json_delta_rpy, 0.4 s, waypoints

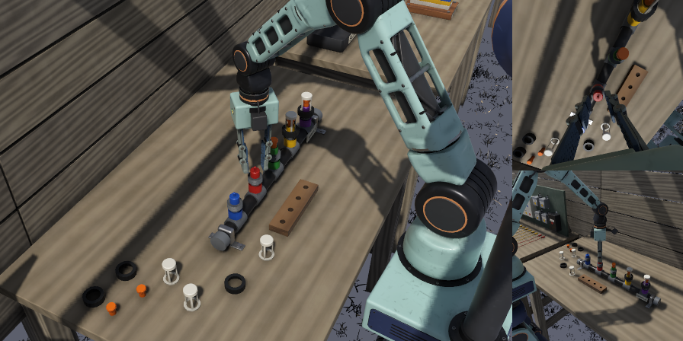R 496 -103 136, 1 0 -100, -69 -73 -1, 33. Base. Camera -74 765 1004, 41 -63 -65, -84 -54 -1

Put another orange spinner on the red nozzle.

{"arm": {"position": {"x": 11.3, "y": 65.6, "z": 45.1}, "rotation": {"roll": -0.1, "pitch": 0.1, "yaw": 1.2}}, "base": {"forward": 0.0, "left": -0.1, "turn_left": 0.0}}
